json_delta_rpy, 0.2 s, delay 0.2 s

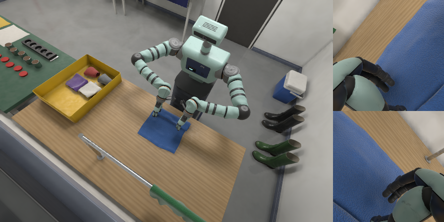R 536 -71 873, -8 0 -100, 100 -2 -8, 34, tips 13 16 105, 18 63 105, 3 63 106. L 529 109 875, -8 0 -100, -100 2 8, 34, tips 13 -16 104, 18 -63 106, 3 -62 105. Base. Camera 1029 199 1832, -49 -20 -85, -53 84 10

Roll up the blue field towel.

{"right": {"position": {"x": 30.9, "y": -0.5, "z": 0.7}, "rotation": {"roll": -0.2, "pitch": -1.0, "yaw": 0.0}}, "left": {"position": {"x": 31.3, "y": -0.5, "z": 0.6}, "rotation": {"roll": 0.0, "pitch": -1.1, "yaw": 0.0}}}
